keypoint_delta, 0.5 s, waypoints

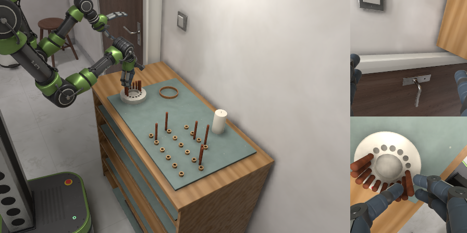R -183 846 1290, -6 100 -4, -32 -6 -94, 14, tips 0 -16 146, 12 14 147, -12 16 147. L -255 664 1554, 77 38 52, -31 93 -22, 126, tips 0 75 145, 12 -74 147, -12 -74 147. Base. Camera 1825, 4 63 78, 100 -6 0

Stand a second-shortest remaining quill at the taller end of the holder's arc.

R551472439501500505498500496t500500500i500500500m500499500 L500500500500500500500500500 B500500500
